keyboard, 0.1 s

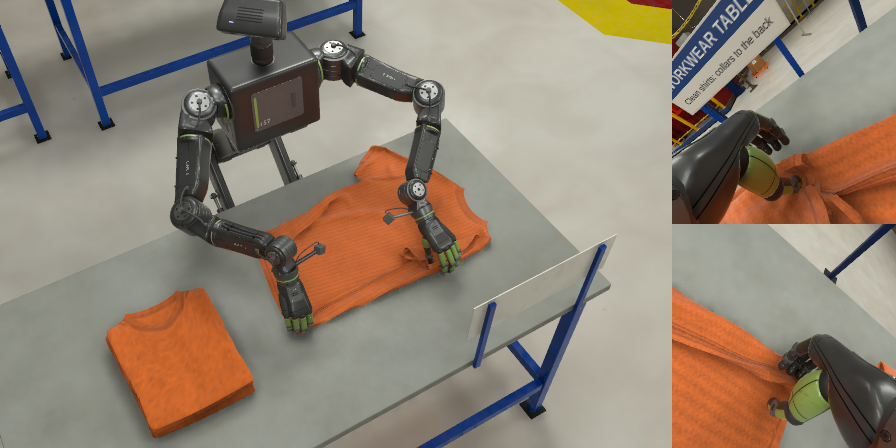R -116 1698 1105, -8 98 19, 40 21 -89, 41, tips 15 19 124, 21 75 125, 4 75 125, -13 76 122, -28 78 109. L 267 1694 1262, 15 96 -22, -55 27 79, 45, tips 15 -16 125, 21 -76 125, 4 -76 125, -13 -76 122, -28 -78 109. Base. Camera 1721, -1 77 64, 100 1 0

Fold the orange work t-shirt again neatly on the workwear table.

R> d3 s7 L> d4 s5 x3
